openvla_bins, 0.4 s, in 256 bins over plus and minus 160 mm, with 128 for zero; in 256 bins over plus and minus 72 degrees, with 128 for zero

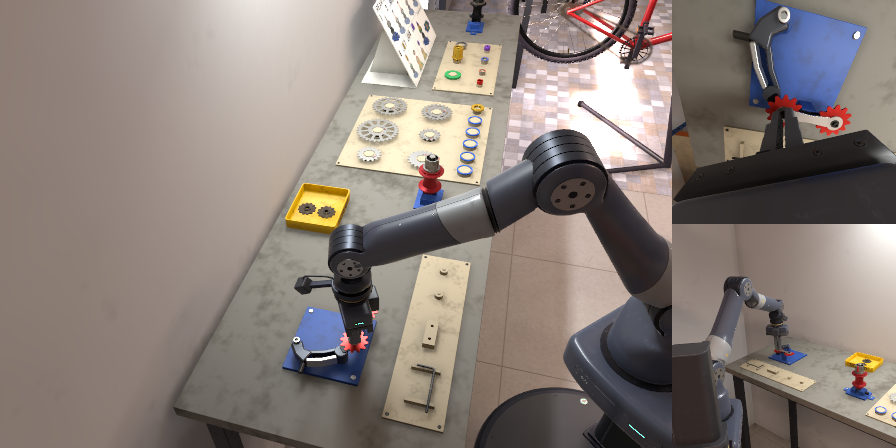R 34 208 1037, 5 74 68, -20 -65 73, 6. Base. Camera 929, -4 -74 -67

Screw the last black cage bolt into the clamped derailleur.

128 128 128 128 128 128 38 128 128 128
